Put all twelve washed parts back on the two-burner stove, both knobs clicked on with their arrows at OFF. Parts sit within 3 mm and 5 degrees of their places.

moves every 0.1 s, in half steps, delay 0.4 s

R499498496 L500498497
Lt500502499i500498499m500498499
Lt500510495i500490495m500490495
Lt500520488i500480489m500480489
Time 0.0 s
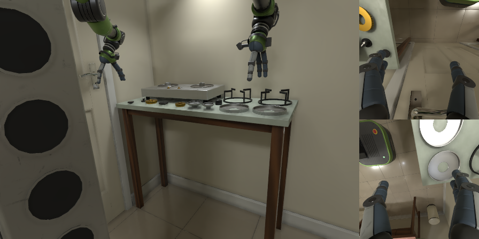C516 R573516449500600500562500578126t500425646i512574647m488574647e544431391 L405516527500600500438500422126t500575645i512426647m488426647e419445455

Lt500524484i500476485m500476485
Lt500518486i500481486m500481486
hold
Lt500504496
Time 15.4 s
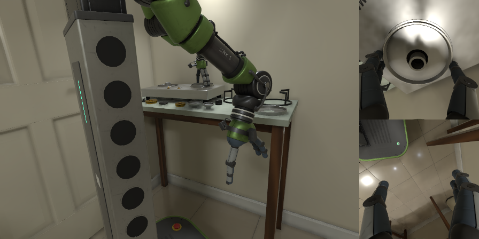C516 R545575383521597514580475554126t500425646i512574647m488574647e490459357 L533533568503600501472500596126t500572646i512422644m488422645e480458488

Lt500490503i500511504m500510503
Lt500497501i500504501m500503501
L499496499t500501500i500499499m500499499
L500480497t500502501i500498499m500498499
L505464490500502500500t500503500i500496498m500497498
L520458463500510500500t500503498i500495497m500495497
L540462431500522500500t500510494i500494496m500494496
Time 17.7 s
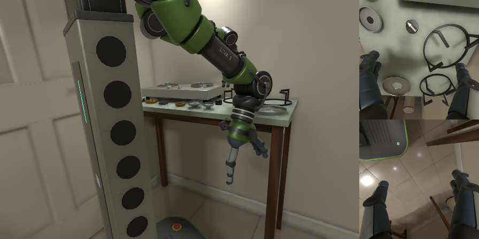C516 R545576383521597514580475554126t500425646i512574647m488574647e490459357 L568531511500600501561499579126t500585640i512416641m488416640e476462469

L572526377497558500500
L572528380497552500500
L566532388497544500500
L560532399499536499500
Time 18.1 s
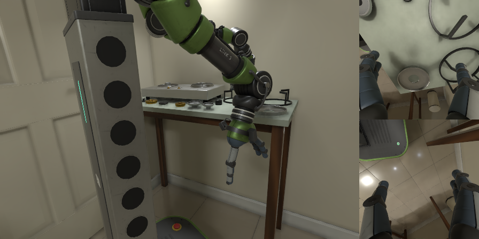C516 R545575383521597514580475554126t500425646i512574647m488574647e490459357 L579534493499600501584500554126t500585640i512416641m488416640e481461467

L545528421499526499500
L532524443499518499500
L516514467
L506508483
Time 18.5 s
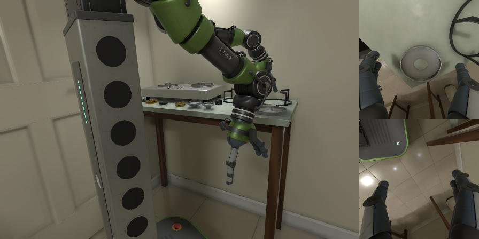C516 R545576383521597514580475554126t500425646i512574647m488574647e490459357 L590538474499600501596501529126t500585640i512416641m488416640e490458465

hold
hold
hold
hold
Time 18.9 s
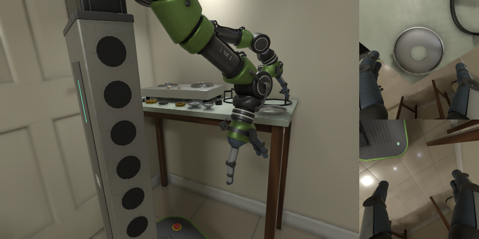C516 R545576383520597514580475554126t500425646i512574647m488574647e490459357 L596542466499600500598501520126t500585640i512416641m488416640e498455462

hold
hold
L499498501
L497498503
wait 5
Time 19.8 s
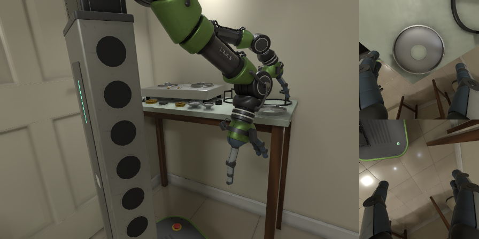C516 R545576383520597514580475554126t500425646i512574647m488574647e490459357 L596543465499600500598501519126t500585640i512416641m488416640e499454462

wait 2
L497514497
L497530497
L497548497
L497556497
L496550498
L496538498
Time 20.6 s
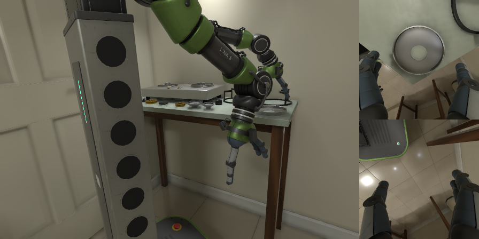C516 R545576383521597514580475554126t500425646i512574647m488574647e490459357 L596543465499600500598501519126t500585640i512416641m488416640e499454462

L496522498500500500500
L497510500
hold
hold
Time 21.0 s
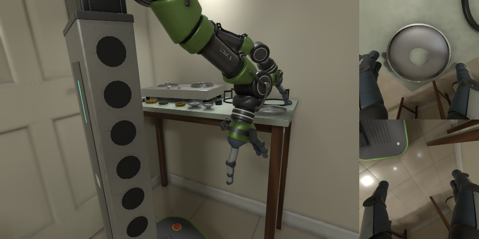C516 R545576383520597514580475554126t500425646i512574647m488574647e490459357 L596552465499600500598501519126t500585640i512416641m488416640e504451462

hold
hold
Lt500494504i500506504m500504503
hold
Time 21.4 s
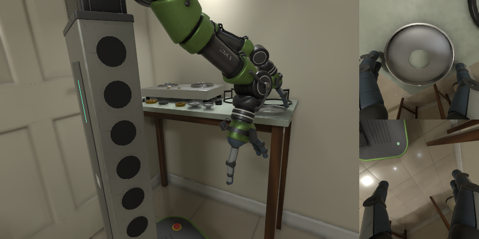C516 R545576383521597514580475554126t500425646i512574647m488574647e490459357 L595554465499600500598501519126t500585640i512416641m488416640e507450462

Lt500493504i500506504m500504503
Lt500492503i500507503m500505503
Lt500493502i500508502m500506503
Lt500499500i500504501m500506503
Lt500502500i500499500m500505502
Lt500493503i500500501m500502501
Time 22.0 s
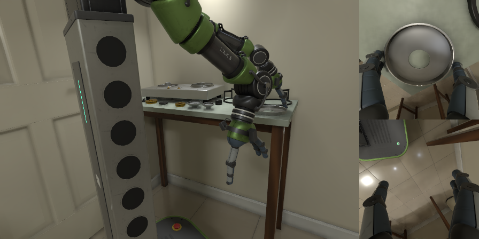C516 R545576383520597514580475554126t500425646i512574647m488574647e490459357 L595554465499600500598501519126t500579644i512422645m488420643e507450462

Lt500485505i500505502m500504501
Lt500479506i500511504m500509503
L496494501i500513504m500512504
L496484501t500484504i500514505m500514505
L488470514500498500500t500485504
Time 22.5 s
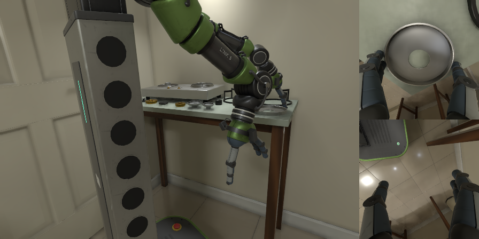C516 R545576383521597514580475554126t500425646i512574647m488574647e490459357 L595554465499600500598501519126t500576645i512423645m488424645e507450462

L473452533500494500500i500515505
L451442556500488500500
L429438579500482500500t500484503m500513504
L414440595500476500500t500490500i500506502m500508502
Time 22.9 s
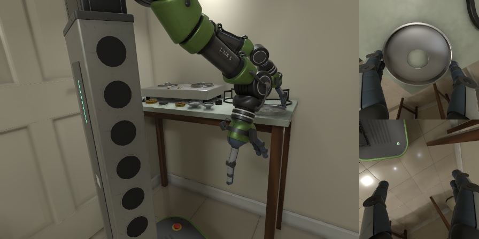C516 R545576383520597514580475554126t500425646i512574647m488574647e490459357 L595553465499600500598501519126t500573646i512422645m488422645e506451462

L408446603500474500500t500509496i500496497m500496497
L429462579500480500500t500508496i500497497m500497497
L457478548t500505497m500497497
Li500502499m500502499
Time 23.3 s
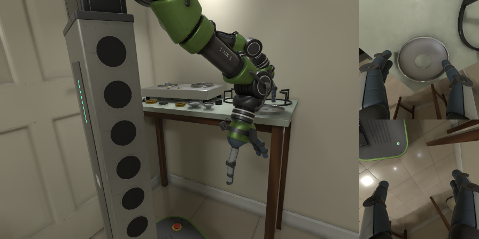C516 R545576383520597514580475554126t500425646i512574647m488574647e490459357 L588544474499600500597501526103t500556649i512436649m488436649e493457464

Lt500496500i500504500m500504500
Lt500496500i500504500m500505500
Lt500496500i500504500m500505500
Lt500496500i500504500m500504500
